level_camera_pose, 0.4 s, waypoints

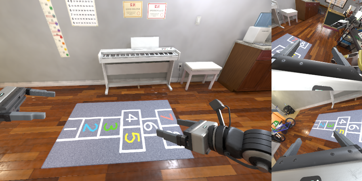R 123 325 243, -63 48 61, 77 27 58, 110. L -309 259 290, 89 34 29, 32 -4 -95, 110. Base. Head 16 35. Camera 570, 0 57 82, 100 0 0
R531581311437548561577527558110 L423565323589534529532496405110 B500500500 E500500

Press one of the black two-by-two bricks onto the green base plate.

R538586312450556566581504558110
